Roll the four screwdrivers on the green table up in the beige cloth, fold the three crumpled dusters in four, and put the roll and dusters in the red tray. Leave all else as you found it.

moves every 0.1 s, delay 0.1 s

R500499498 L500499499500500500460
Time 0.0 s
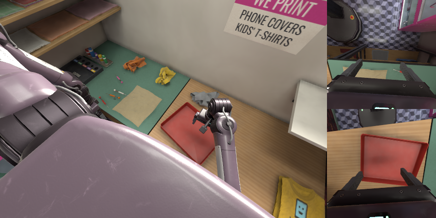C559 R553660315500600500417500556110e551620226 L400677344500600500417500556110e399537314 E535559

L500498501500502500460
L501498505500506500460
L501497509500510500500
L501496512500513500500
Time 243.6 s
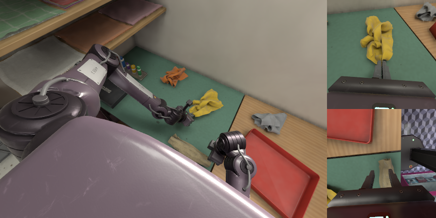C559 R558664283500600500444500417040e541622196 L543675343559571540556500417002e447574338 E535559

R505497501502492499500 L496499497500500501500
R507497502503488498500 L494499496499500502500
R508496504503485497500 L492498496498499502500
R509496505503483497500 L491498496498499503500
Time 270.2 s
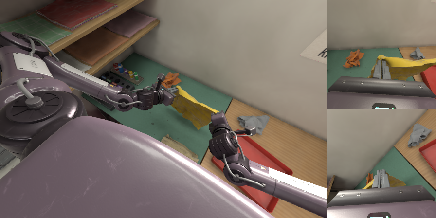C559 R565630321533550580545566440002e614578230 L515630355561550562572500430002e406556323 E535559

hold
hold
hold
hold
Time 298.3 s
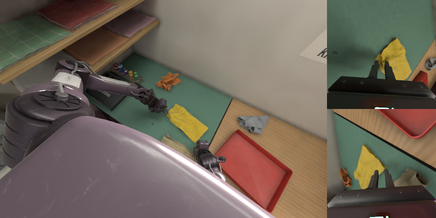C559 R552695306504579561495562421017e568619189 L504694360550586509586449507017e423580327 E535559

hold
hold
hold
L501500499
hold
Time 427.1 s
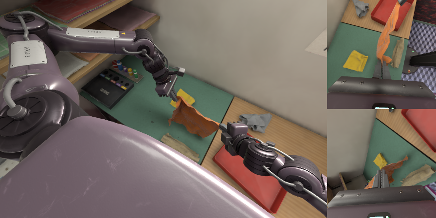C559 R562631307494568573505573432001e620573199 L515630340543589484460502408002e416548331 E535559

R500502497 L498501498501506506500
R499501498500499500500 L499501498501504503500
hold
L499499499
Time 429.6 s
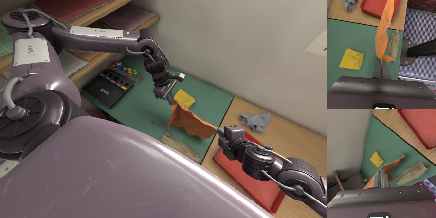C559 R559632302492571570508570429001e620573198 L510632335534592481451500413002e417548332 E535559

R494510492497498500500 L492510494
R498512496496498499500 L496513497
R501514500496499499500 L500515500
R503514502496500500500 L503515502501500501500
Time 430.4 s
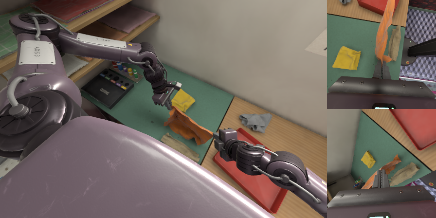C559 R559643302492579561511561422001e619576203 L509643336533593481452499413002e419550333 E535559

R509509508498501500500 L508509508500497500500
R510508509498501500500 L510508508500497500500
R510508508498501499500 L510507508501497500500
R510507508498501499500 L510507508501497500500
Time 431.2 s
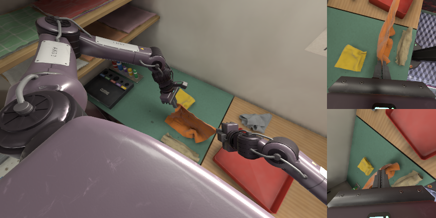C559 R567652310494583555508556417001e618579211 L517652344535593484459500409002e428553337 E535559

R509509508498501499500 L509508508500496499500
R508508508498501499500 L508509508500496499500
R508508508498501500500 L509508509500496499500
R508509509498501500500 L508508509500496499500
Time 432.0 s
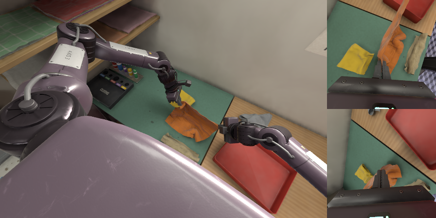C559 R574660319496587550506550414001e615581219 L525660353539591488472499404002e436558339 E535559

R508508509499502500500 L508508509500495498500
R508508509499501499500 L508508509500495499500
R509508509499501499500 L508508509500495499500
R508508509499502500500 L508508508500496499500
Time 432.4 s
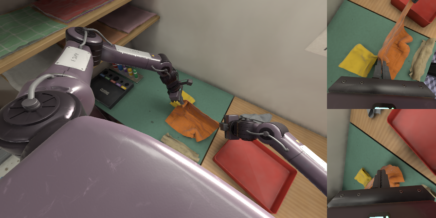C559 R578664324498588548504548413001e613583223 L529664358542590491479500402002e439561339 E535559

R506505506 L506505506500497499500
R503502503 L504502504500497499500
R502500501500500500500
R501500499
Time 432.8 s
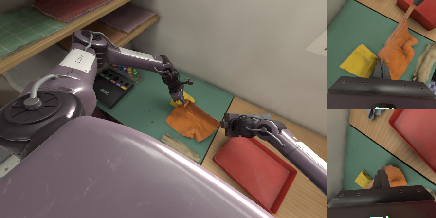C559 R580667326498588548503548412001e612584226 L531667361543590492484499401002e442563339 E535559

hold
hold
L500500499
hold
hold
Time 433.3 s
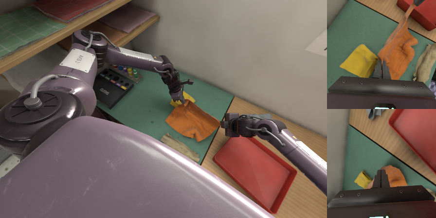C559 R581667327498588547503547412001e612584226 L531667361543590492484499401002e442564340 E535559

hold
hold
R501495500e501495505 L500496499
R502492501 L502493500
R504489502501501500500 L503491502500499499500
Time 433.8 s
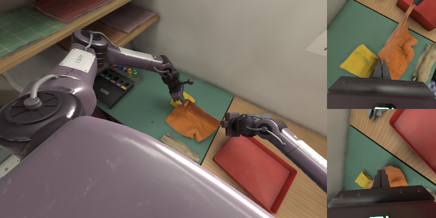C559 R581666327498588548503548412001e612583227 L531666361543590492484500401002e442564340 E535559

R506487504 L504490502500498499500
R507486505502501500500 L504489502500498500500
R507486506502501500500 L505490502500498500500
R509488506502502500500 L506491502500498499500
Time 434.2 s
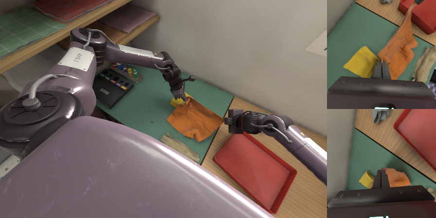C559 R584660329499587549501549413001e613581227 L533662362544590493486499401002e442562340 E535559

R510490508502502500500 L506492502500498499500
R511493509503501500500 L507493502500498499500
R511494510503501500500 L508495503500497499500
R511496509503502500500 L507496503500497499500
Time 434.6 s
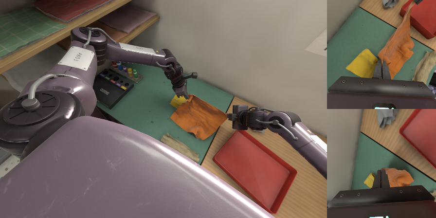C559 R588657334500585553499553415001e614579227 L536659364546589495489499401002e443561340 E535559

R511497510503502500500 L507497502500497498500
R511498510503501500500 L507498502501497498500
R511498509503501499500 L507498502501497499500
R508499506 L506498501500498499500
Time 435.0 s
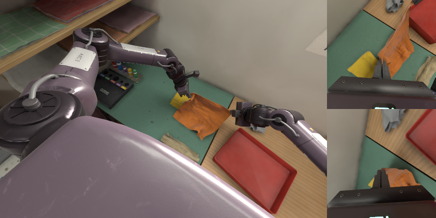C559 R593656339501583556497556417001e613579228 L539658366548588497494500400002e444562340 E535559

R505499503501501500500
R503499501 L501499499
hold
hold
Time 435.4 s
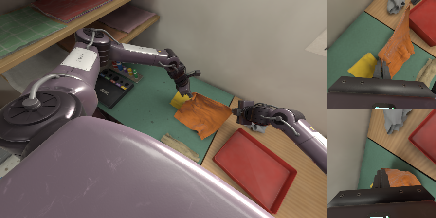C559 R595656341502582557496557418001e613579229 L541658366548587497495500400002e445563340 E535559

L499499499
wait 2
L500500499500499500500
R498502498 L501502501
R497506498499499500500 L502504504
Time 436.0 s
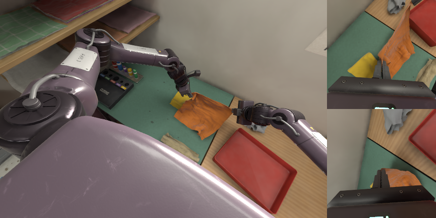C559 R595656341502582557496557418001e613580229 L541658366548587498496500400002e445563340 E535559

R495510497498499500500 L503508506
R494513496498499500500 L505511508500499499500
R493514494498499500500 L504511508
R493513494497499500500 L503511506501499499500
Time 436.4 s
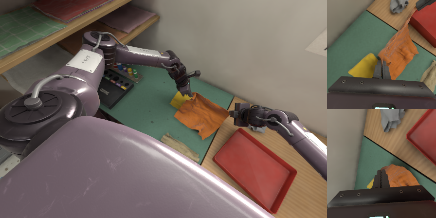C559 R593661339501584555498555416001e612581230 L543663370549587498497499400002e449565340 E535559

R491512493497499500500 L501510505501498499500
R490512492497499500500 L499510503
R489512491497499500500 L497509502500499500500
R489510492497498500500 L496508500500499500500
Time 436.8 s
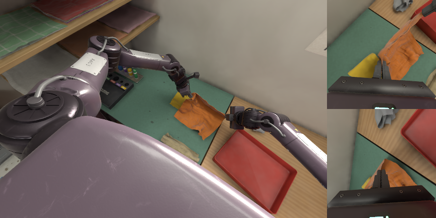C559 R590666337501586551499551414001e610583231 L543667372550587499498500400002e451568340 E535559

R488508491497498500500 L495507496500499500500
R487507490497499500500 L492507493500499500500
R486506489497499500500 L490505491
R486505489497499500500 L488504491500499500500
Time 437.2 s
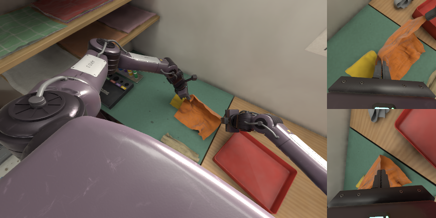C559 R584671333499588547501547412001e609585232 L540672371550587499500499400002e450569339 E535559

R487506489497499500500 L489505490
R488507489497499500500 L489506490
R488507490497499500500e497500505 L490507490500499500500
R488507490497499500500 L491507491
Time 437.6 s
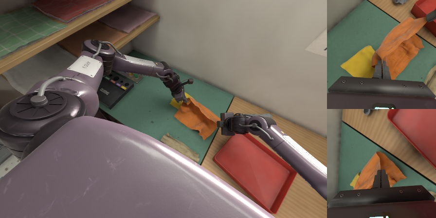C559 R578674329499591542502543410001e608586232 L535674367550587500501499400002e446570338 E535559

R488507490496499500500 L492507491
R488509489496499500500 L491508491
R489509489496500500500 L491508491
R489509489496500500500 L492509491500499500500
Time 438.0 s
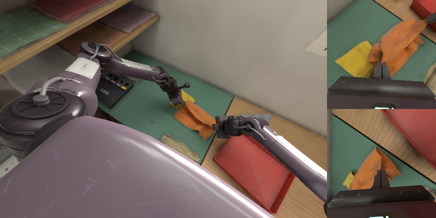C559 R573678325498593537504537407001e606587234 L532678364550587500501499400002e443572337 E535559

R488509490496499500500 L492510490
R489510490496499500500 L492510491e499502499
R490510490496499500500 L492510491500499500500
R490510491496499500500 L493509491
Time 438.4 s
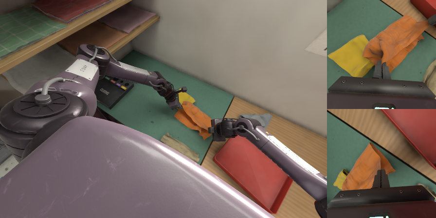C559 R568683320498595531504531405001e604589235 L528683360550587501502499400002e441573336 E535559

R491511491496500499500 L493511491501498500500
R491512491496500499500 L493512492
R490512491496499500500 L494511492500499500500
R492511491496499500500 L494511492500498500500
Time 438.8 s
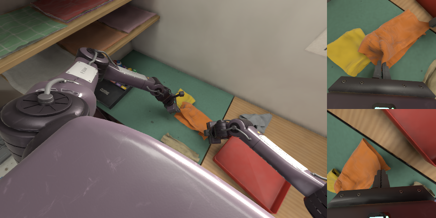C559 R564688317499597525505525403001e601592238 L525688357550587502504500400002e439575335 E535559

R494508493497499500500 L496509494
R497505496498500500500 L497505496
R498502498 L499501497
hold
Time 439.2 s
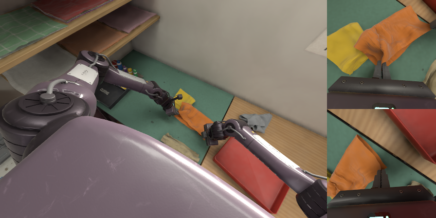C559 R561692315499598521506521402001e598594239 L523692355550587503506500400002e439577334 E535559

hold
L500499499
R501500498
R501502498499500500500 L499501499
R501504497 L497503499
R501506497499500500500 L495505498
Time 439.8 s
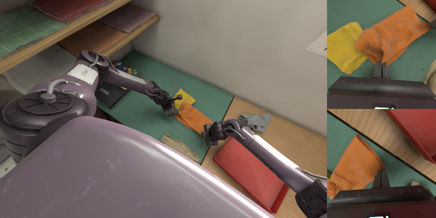C559 R562692315499598520506521402001e597594240 L523692355550587503506500400002e439577334 E535559

R502508497499500500500 L494507498
R502509497499500500500 L494508499
R502509497499500500500 L495507499
R501507497499500500500 L496505498
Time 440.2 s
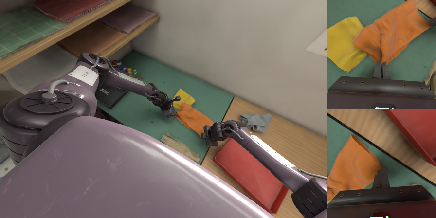C559 R562696314499598519506519402001e596595240 L521695355550587503506500400002e439579333 E535559

R501504497 L498503498
hold
hold
hold
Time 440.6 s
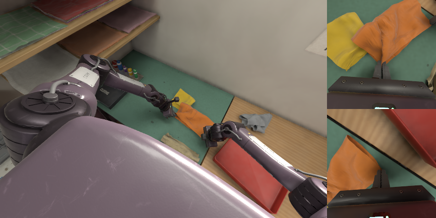C559 R563698314499598518506518402001e595595240 L520697355550587503506500400002e439580333 E535559

R500499499
hold
R499499500
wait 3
R500499498500500500515 L500499499500500500518
hold
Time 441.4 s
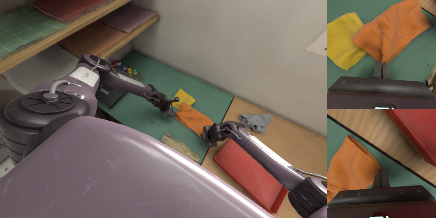C559 R562698314499598518506518402001e595596241 L520697355550587503506500400002e439580333 E535559

hold
hold
hold
hold
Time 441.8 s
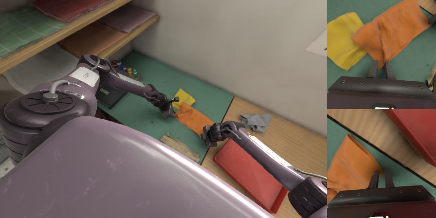C559 R562698314499598518506518402016e595595241 L520697355550587503506500400020e439580333 E535559

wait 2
R501491498 L491493498
R502482496500498500500 L484487497500499500500
R505476495501493499500 L487480495500497501500
R508474496503487498500 L494476493500494502500
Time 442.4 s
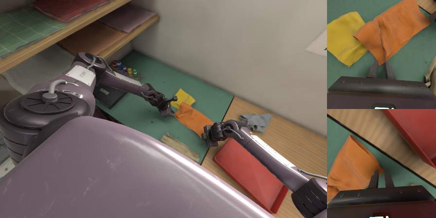C559 R563695313498598518507518402016e597594240 L516695354550587503507500400020e434577333 E535559

R513475496504484498500 L500475493500493503500
R516477496503483498500 L502476493499493504500
R517480497503483497500e516481495 L503478494499492504500
R516483498504483497500 L503481494500492503500
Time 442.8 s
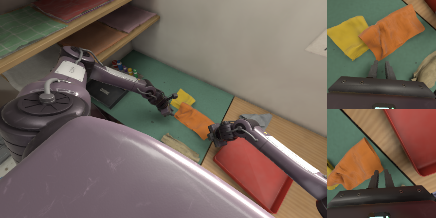C559 R568684312497598522530522407016e605588236 L515684352545589507517499401020e429571333 E535559

R513486500504483498500 L503485493499492503500
R511489500504483498500 L503488493499492503500
R510490501504483498500 L504490493499491503500
R509491502504483498500 L505491492498491503500
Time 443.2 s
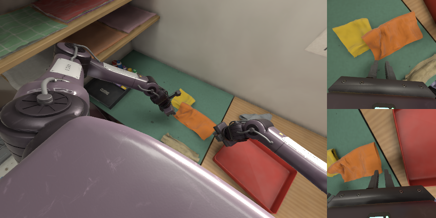C559 R574677312495596527554525420016e611581232 L516678350540591512529499404020e428569333 E535559

R509492503505484497500 L506492492498491502500
R509493502505484498500 L506493492499491502500
R509493502504483498500 L506493491499491503500
R509492503504483498500 L507492491498491503500
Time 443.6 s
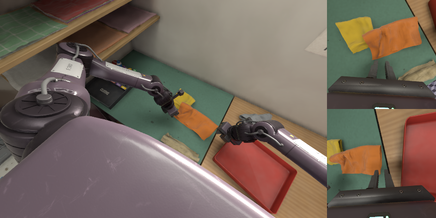C559 R578674314490594531574528438016e614577230 L518674347535593514543498410020e429570334 E535559

R509493503505484498500 L508493491498491503500
R508494504505484498500 L509494490498490503500
R508495504504483497500 L509494490499491502500
R508494504505483497500 L509494490499491502500e518502504
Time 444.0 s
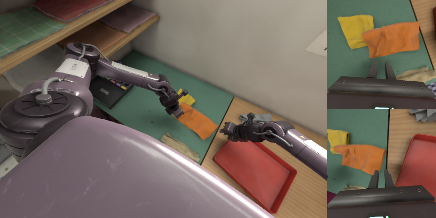C559 R581672315486593534586529458016e616574228 L522672343529594516554498416020e435571336 E535559

R507495503505484498500 L509495490498491503500
R507495504504484498500 L510496490498491503500
R507496504504484498500 L511496489498491503500
R506496505505483498500 L511497489498491503500
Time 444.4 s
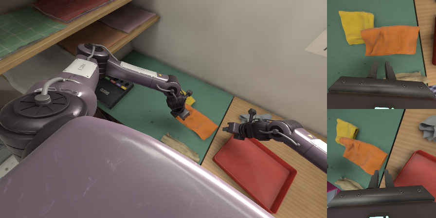C559 R585669318479591536596527487016e617571228 L527670339522596517567498426020e442572337 E535559

R506496505505483497500 L511497490499490502500
R504497504504484497500 L511497489499491503500
R504498504504484498500 L511498489498491503500
R504498505505483498500 L512498490498490502500
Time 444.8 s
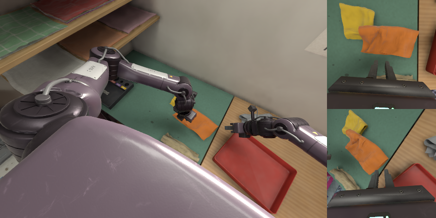C559 R588668321473589536596523514016e617569230 L532668335516597518577499436020e451575337 E535559

R504499505505483498500 L513499490497490502500
R503499506505484499500 L514499489496489502500
R502499505506484499500 L514500489496489502500
R501499505506484499500 L515500488496489501500
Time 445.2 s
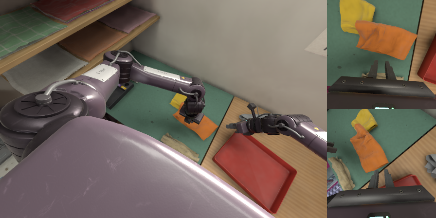C559 R590668323466587535590519540016e616567234 L538668330510598515586499449020e461578336 E535559

R501500505506484499500 L516499487496488501500
R501499506506484499500 L517499487496488502500
R500499506505483499500 L518499487496488502500e529498494
R500500507505483499500 L518500487496488501500e529493495
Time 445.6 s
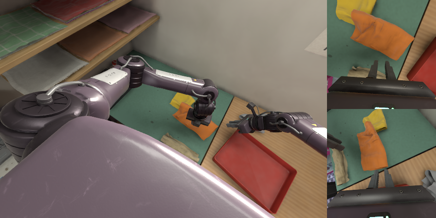C559 R591668326458584534577513563016e614567238 L545668325505599510594498466020e472581333 E535559

R499501507505484500500 L519500487497489501500e529492493
R498501507506484500500 L520501486496489501500e530493491
R497501507506484499500 L520501486496488501500e530493490
R498500506505485499500 L520500487496489501500e528493489
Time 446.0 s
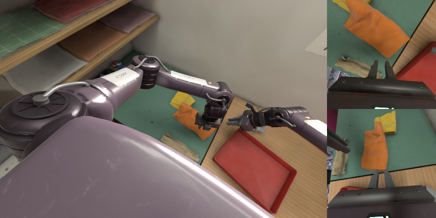C559 R591669330450582529558506582016e609567246 L554669319502600504599499484020e484578330 E535559

R498499505504488499500 L515500490497492501500
R498499503503493499500 L508500494499495500500
R497499500501497500500 L502500496499497500500
hold
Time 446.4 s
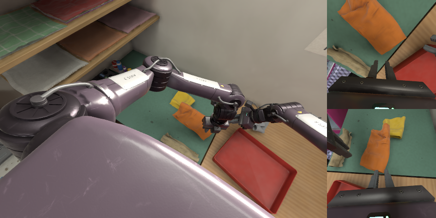C559 R590669332446581525542500591016e603567252 L561669315500600500600500497020e492576327 E535559

hold
hold
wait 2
L498499500
R498500498 L498499501
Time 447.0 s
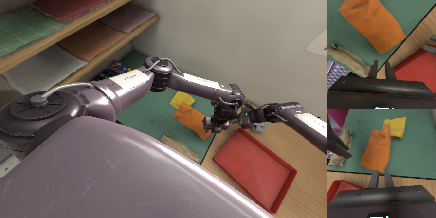C559 R590669332446581524541500591016e603567252 L562669315500600499600500498020e493576327 E535559

hold
R498499498 L498499500
hold
hold
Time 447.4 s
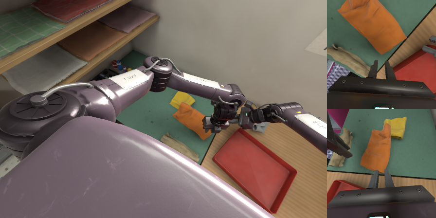C559 R590669332446581524541500591016e603568252 L561669315500600499600500498020e493576327 E535559

R499501499 L499501499
R498507499e497510503 L499508499e502508499
R498516499e498518503 L498517499e502518499
R499522499e497525503 L498522500e502523499
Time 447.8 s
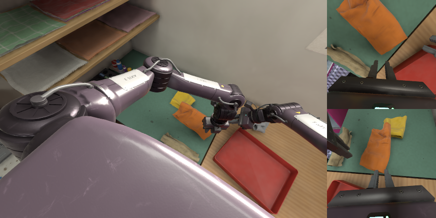C559 R590670332446581524541500591016e603566253 L562670315500600499600500498020e493575327 E535559

R499523500e495526503 L499523500e502523498
R498522499e496526503 L499522500e502522498
R498517498e498522502 L499517499e502520499
R499509498e498514502 L499509499e502512499
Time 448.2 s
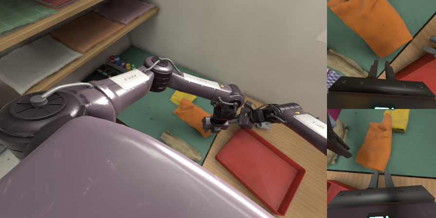C559 R590670332446581524541500591016e603566253 L561670315500600499600500498020e493575327 E535559

R499501499
hold
hold
hold
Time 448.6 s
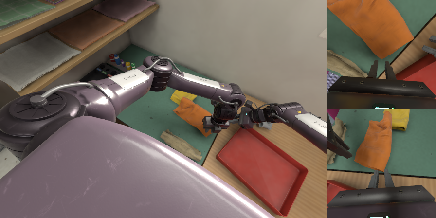C559 R590669332446581524541500591016e604567252 L562669315500600500600500498020e493576327 E535559

hold
R497501499500500500530 L499502500500500500540
R495503500 L499504500500500500540
R492505501500499499500 L498507501500500500540
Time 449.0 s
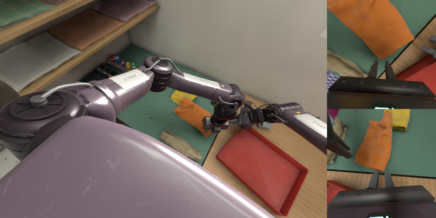C559 R589670332446581524541501591016e603567253 L561670315500600499600500498020e493576327 E535559

R491506502 L498508501500501500540
R491507502 L499509501500501499528
R492508501500499500500 L499510501
R492508501 L499510500
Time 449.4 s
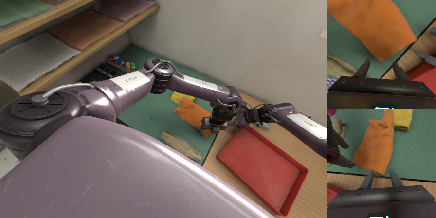C559 R586673334446581523540500592046e601569254 L561674316500600499600500497066e493577326 E535559

R493508501501499500500 L499510500
R494509501 L499510500499500500500
R495509501500499499500 L499511500
R495510500 L498511500
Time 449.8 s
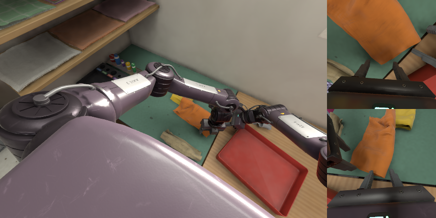C559 R584678335446581523539500592046e597573256 L562679317500600498600500497066e494579324 E535559

R496510500 L498510499
R497510500 L499510499
R497509500 L499510499
R497506499 L499507499
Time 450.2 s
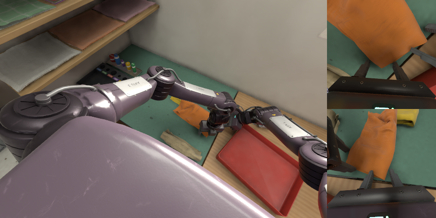C559 R583683336446581522538500593046e591578259 L562684317500600498600500497066e495582322 E535559

R498503498 L499504500
hold
hold
R498502498500500500496 L498502500500500501496
